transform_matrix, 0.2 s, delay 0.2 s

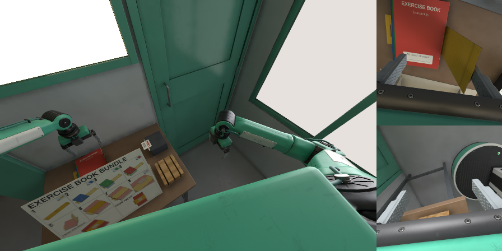R 430 -254 179, 0 0 -100, -98 -17 1, 110. L 602 407 183, 0 0 -100, 41 -91 0, 110. Base. Head -15 50. Camera 130 -19 787, 61 -16 -77, -25 -97 0
right matrix: 0.173 -0.985 -0.005 0.430 -0.985 -0.173 -0.002 -0.254 0.001 0.005 -1.000 0.179; gripper: 0.110
left matrix: 0.912 0.409 -0.002 0.602 0.409 -0.912 0.003 0.407 -0.001 -0.003 -1.000 0.183; gripper: 0.110
base: 0.000 0.000 0.000
head: -0.253 0.881

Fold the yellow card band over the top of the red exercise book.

right matrix: 0.173 -0.985 -0.005 0.430 -0.985 -0.173 -0.003 -0.254 0.002 0.005 -1.000 0.179
left matrix: 0.912 0.409 -0.010 0.570 0.409 -0.912 0.002 0.476 -0.008 -0.006 -1.000 0.136
